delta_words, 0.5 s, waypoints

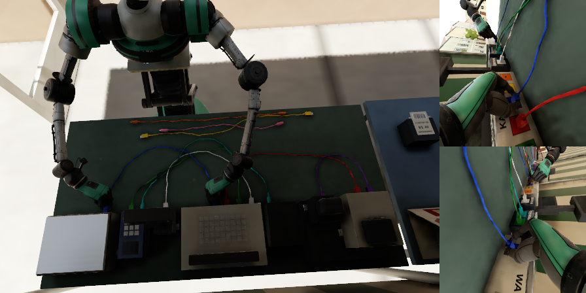R -486 1055 162, 3 75 -66, 100 -3 1, 4, tips 17 35 124, 16 62 127, 7 45 63, -10 43 56, -22 42 51. L -37 1056 184, 0 76 -65, 100 3 3, 4, tips 16 -34 124, 16 -62 126, 7 -45 63, -10 -43 56, -22 -42 51. Base. Camera 1099, -2 93 37, 100 2 0

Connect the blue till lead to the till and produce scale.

R left 2 near 8 tipaway 2 close 4t501531486i505467484m500500500r500500500l501500500 L right 3 down 1 near 8 tipaway 1 close 4t502471487i505532485m500500501r500500500l500500500 B500500500
